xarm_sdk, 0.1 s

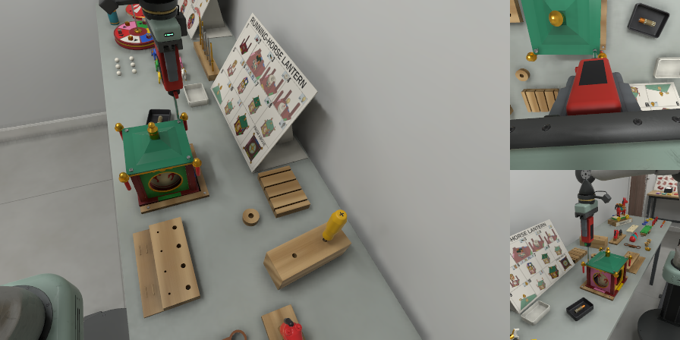R 407 -406 299, 0 0 -100, 100 7 0, 42. Base. Camera -187 -355 684, 55 -27 -79, -35 -93 8
arm.set_servo_cartesian([407.1, -405.7, 298.7, 180.0, -0.2, 94.2])
arm.set_gripper_position(323)
base.move(0.0, 0.0, 0.0)

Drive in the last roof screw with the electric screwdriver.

arm.set_servo_cartesian([407.1, -405.7, 311.7, 180.0, -0.1, 94.2])
arm.set_gripper_position(247)
